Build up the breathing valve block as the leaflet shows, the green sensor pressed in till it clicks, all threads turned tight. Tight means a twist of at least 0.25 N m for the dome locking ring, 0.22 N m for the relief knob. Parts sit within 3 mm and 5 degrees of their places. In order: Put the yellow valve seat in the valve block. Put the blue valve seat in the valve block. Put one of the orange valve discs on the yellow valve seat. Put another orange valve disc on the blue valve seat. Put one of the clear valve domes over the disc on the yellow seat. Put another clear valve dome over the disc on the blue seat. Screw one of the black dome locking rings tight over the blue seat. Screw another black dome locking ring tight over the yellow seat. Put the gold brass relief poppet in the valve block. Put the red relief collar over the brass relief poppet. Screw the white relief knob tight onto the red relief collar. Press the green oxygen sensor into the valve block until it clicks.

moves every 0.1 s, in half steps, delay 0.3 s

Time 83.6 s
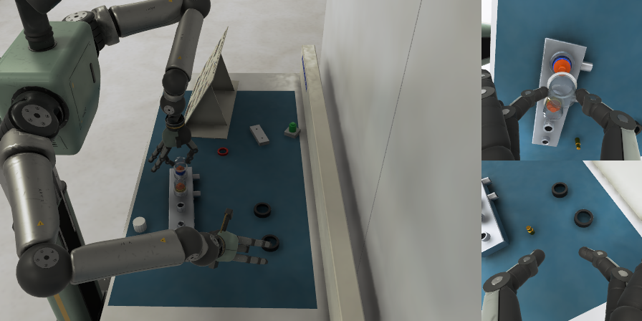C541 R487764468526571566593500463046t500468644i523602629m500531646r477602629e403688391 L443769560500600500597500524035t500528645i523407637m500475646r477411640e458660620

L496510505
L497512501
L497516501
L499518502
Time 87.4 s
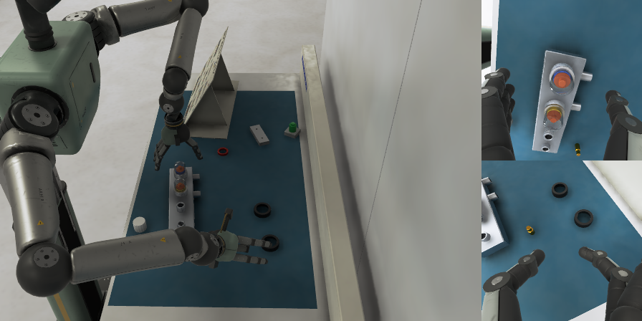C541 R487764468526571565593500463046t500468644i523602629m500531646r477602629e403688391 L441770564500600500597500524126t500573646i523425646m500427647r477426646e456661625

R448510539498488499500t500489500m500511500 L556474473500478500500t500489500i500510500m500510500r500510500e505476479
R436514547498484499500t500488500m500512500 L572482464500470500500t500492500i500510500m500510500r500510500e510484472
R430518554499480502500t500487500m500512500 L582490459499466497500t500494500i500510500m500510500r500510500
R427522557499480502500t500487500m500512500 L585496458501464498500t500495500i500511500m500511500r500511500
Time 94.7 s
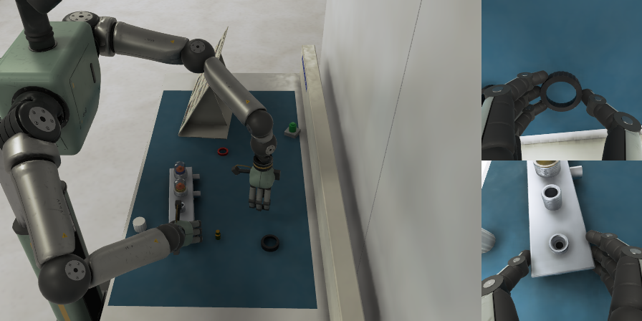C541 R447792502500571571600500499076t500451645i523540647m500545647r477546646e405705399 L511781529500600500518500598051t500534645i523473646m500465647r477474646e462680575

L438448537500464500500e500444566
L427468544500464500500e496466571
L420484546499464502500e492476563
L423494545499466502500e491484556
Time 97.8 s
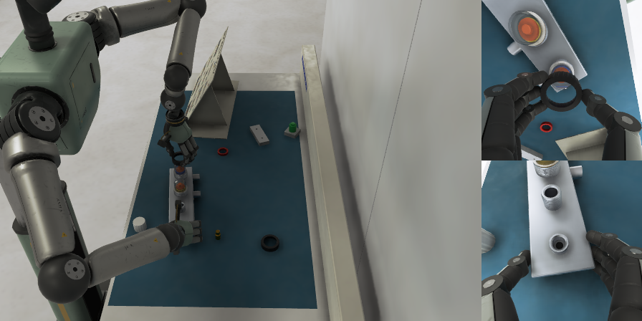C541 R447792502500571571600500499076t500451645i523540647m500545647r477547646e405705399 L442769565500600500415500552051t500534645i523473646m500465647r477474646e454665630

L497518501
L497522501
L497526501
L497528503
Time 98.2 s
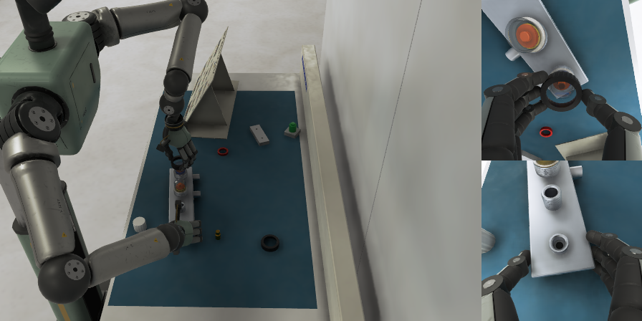C541 R447792502500571571600500499076t500451645i523540647m500545647r477547646e405705399 L442772564500600500415500552051t500534645i523473646m500465647r477474646e455668627

L497526503
L497526501
L498518499
L497510501
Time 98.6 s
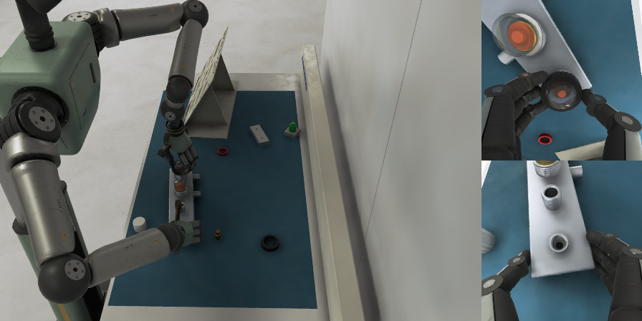C541 R447792502500571571600500499076t500451645i523540647m500545647r477547646e405705399 L442778564500600500415500552051t500534645i523473646m500465647r477474646e455672627

hold
hold
L500502500500546500500e504490489
L500502500499594502500
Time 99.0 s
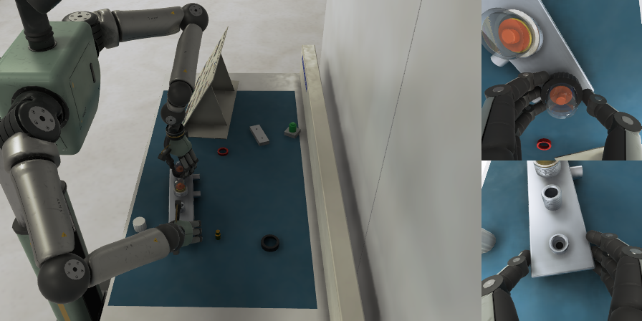C541 R447792502500571571600500499076t500451645i523540647m500545647r477547646e405705399 L442781564500600500415500552051t500535645i523475646m500466646r477474646e455675627

L500502500499614502500
L500502500499614502500e507482487
L501502498500616500500
L501502498500616500500
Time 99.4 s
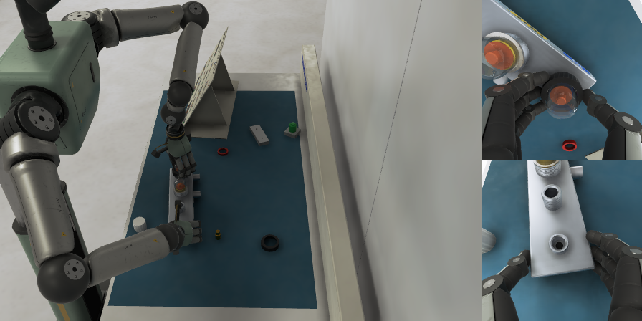C541 R447792502500571571600500499076t500451645i523540647m500545647r477546646e405705399 L442781564500600500445500583051t500535645i523475646m500466646r477474646e456673626

Rt500505500e501502503 L501502498500616500500e508484484
Ri500501500 L501502498500614500500
Rm500496500r500494500 L501502496500614500500e501504496
L501502496500616500500
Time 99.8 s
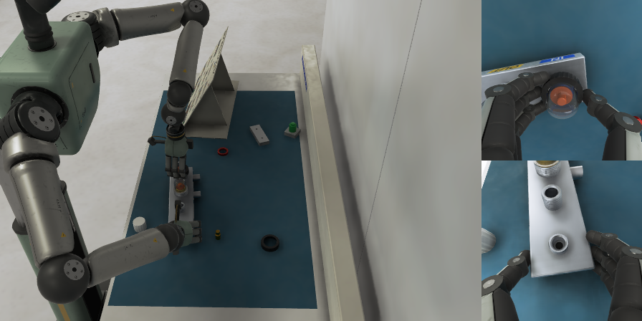C541 R447792502500571571600500499076t500451645i523540647m500545647r477546646e405705399 L442782564500600500527500596051t500536645i523475646m500467646r477474646e457670624

L499502496500616500500
Ri500499500 L499502496500614500500
Rt500506500i500498500e503504503 L498502495499614502500e499510502
L498502495499616502500
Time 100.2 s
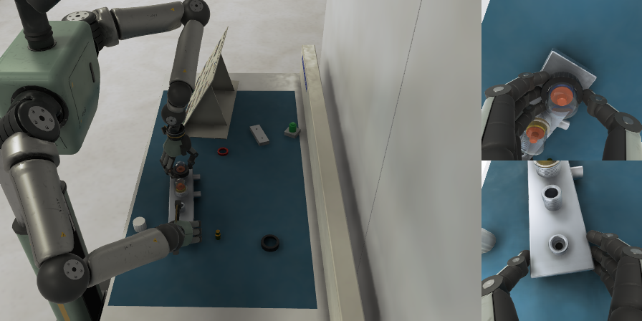C541 R447792502500571570600500499076t500451645i523541647m500545647r477546646e405705399 L442782564500600500590500544051t500536645i523475646m500467646r477475646e457669623

L498502495497614501500
Ri500499500e505502504 L495502496498614499500e501502496
Rt500505500r500495500e505502504 L495500496498614499500e499510502
L495502496499616502500
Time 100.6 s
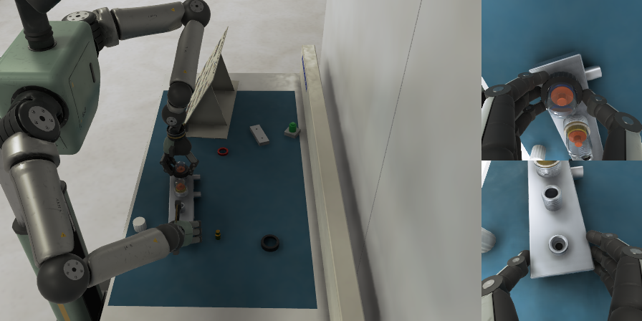C541 R447792502500571570600500499077t500451645i523540647m500545647r477546646e405705399 L442782564500600500592500461051t500535645i523474646m500466647r477474646e457669622

L494502498499614502500t500490499i500505499r500505499
Re503504503 L494500498499614502500e499506502
L494502500497616501500
Ri500500499 L494502500497616501500
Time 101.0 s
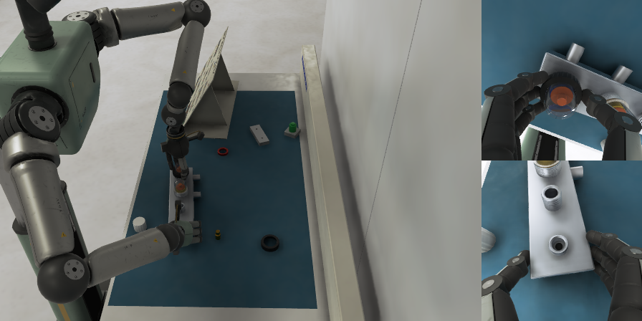C541 R447792502500571570600500499077t500450645i523540647m500545647r477546646e405705399 L442782563500600501532501405051t500534644i523474646m500465647r477474646e458669622

Ri500500499m500497500 L496502501499614502500e503500499
Rt500505500i500501500 L496502501499614502500e497512508
L495502502499614502500
L497502503499608502500
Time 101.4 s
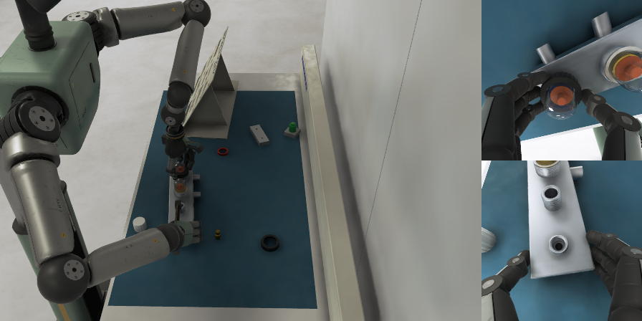C541 R447792502500571570600500499077t500450645i523540646m500545647r477546646e405705399 L441782563500600500450500414051t500534645i523474646m500465647r477473646e458668622

Ri500499500 L497502503500568500500
Rt500506500i500498500 L497502501500526500500
hold
hold
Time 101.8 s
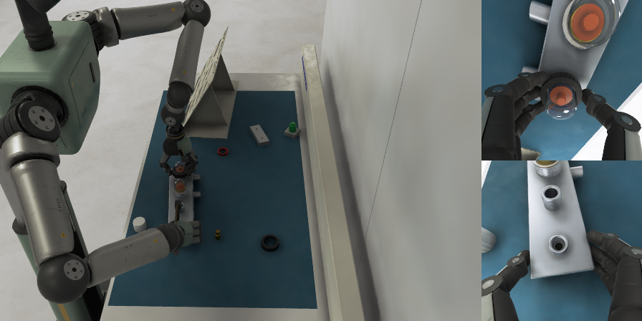C541 R447792502500571571600500499077t500450645i523541646m500545647r477546646e405705399 L441782564500600500403500474051t500535645i523474646m500465647r477474646e458668622

Rt500507500m500496499r500494500 Lt500493499i500503499m500507499r500504499
Rt500510500i500497500m500495499r500493500 Lt500497500i500501500m500503500r500501500
Lt500501500i500499500m500499500r500499500
Rt500509500i500498500m500495500
Rt500508500i500499500 Lt500501500i500499500m500499500r500499500
Rt500507500m500496500r500494500 Lt500501500i500499500m500499500r500499500
Lt500503500i500497500m500497500r500497500
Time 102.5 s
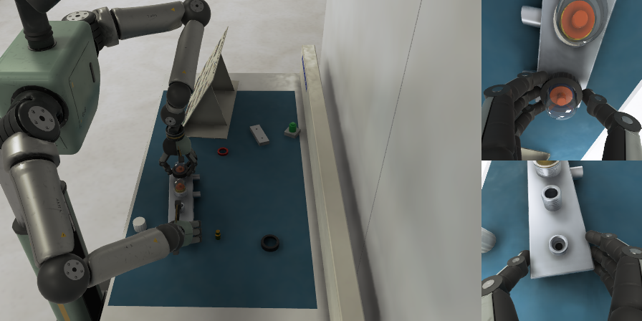C541 R447792502500571571600500500076t500451645i523539646m500545646r477546646e405705399 L441782564500600501402500479054t500536645i523473646m500464647r477473646e458668622

Ri500501500 Lt500507500i500490500m500493500r500490500
Rt500506500r500495500 Lt500507500i500487501m500493500r500484500
Lt500504500m500496500r500489500
Lm500499500r500495500
Rt500507500i500499500 Lm500501500
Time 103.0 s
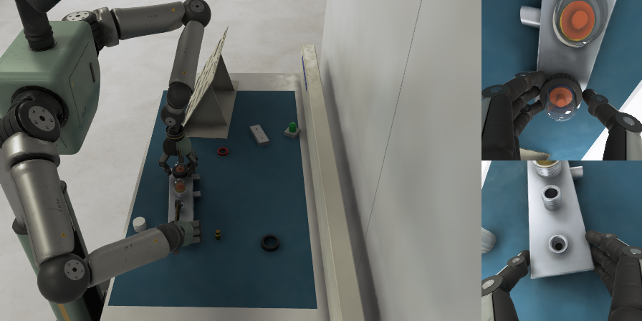C541 R447792502500571571600500500076t500451645i523540646m500545646r477546646e405705399 L441782564500600501402500479060t500539645i523469646m500461647r477469646e458668621

L497498501500492500500m500502500
L497498501500454500500
L497500501498414499500
L497500501499394497500
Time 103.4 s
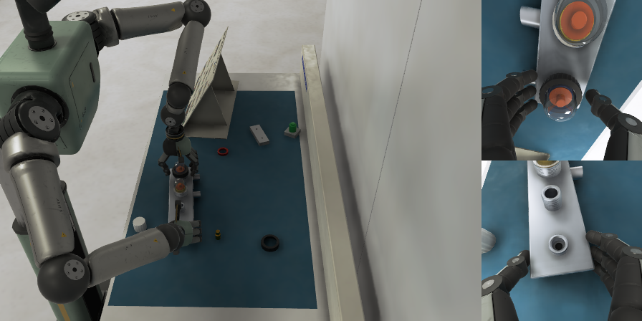C541 R447792502500571571600500500076t500450645i523540646m500545646r477546646e405705399 L441782564500600500402500479067t500542645i523460647m500457647r477459646e458668621

L497500501501392498500e497514503
L499498497501390498500
L499498497500390500500
L498500499500390500500
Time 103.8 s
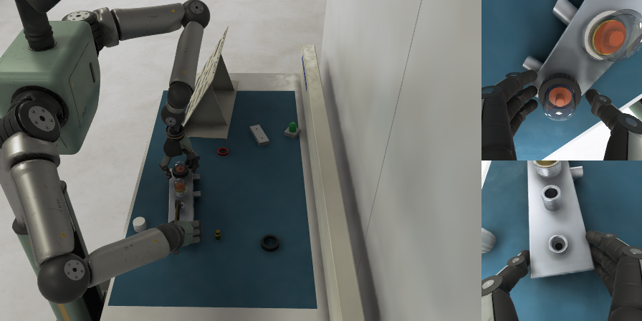C541 R447792502500571571600500499076t500450645i523540646m500545646r477546646e405705399 L441782564500600500426500432066t500542645i523459647m500459647r477458646e457671624

L499500502501390498500e497512503
L499500502501390498500
L500498500501390498500
L500498500501390498500
